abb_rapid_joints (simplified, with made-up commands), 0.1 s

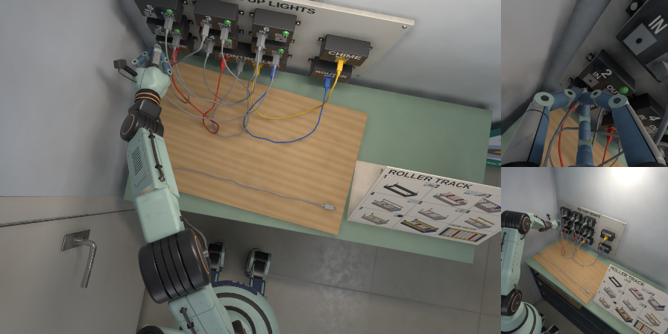R joints -31 32 91 54 -26 37, 678 315 1082, 90 15 -41, 21 -97 11, 4, tips 0 -14 146, 1 1 140, -12 7 146. Torso joints 270. Base. Camera 347 27 2015, 8 -1 -100, 17 -98 2
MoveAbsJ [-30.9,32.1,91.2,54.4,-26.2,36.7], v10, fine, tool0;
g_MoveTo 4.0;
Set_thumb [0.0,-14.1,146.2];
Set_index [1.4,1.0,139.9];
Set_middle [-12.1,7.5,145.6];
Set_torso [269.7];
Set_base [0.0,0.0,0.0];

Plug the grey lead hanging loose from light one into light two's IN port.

MoveAbsJ [-31.2,34.1,88.2,59.5,-27.9,33.8], v300, fine, tool0;
g_MoveTo 0.0;
Set_thumb [-1.0,2.9,137.1];
Set_index [0.3,0.1,139.4];
Set_middle [1.8,-12.4,131.9];
Set_base [0.1,0.0,0.0];
